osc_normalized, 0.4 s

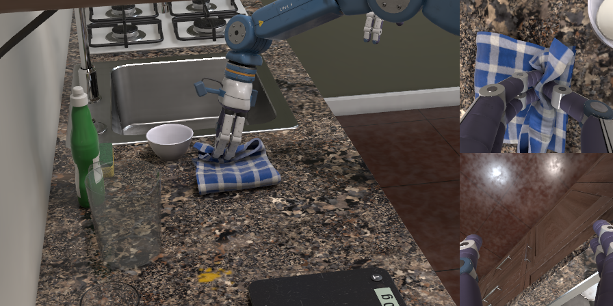R 661 -225 135, 0 0 -100, 0 100 0, 126, tips 0 -75 146, 12 74 147, -12 74 147. L 710 369 41, 5 35 -93, 75 -63 -20, 0, tips 0 15 144, 12 0 146, -12 -1 146. Camera -115 1414 733, 54 -70 -46, -80 -60 -3

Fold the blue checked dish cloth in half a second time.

[0.000, 0.000, 0.000, 0.000, 0.000, 0.000, -1.00, 0.000, 0.000, 0.000, 0.000, 0.000, 0.000, 0.000, 0.000, 0.000, 0.007, -0.002, -0.001, -0.002, 0.006, 0.000, 1.00, 0.000, 0.000, 0.000, 0.000, 0.000, 0.000, 0.000, 0.000, 0.000]
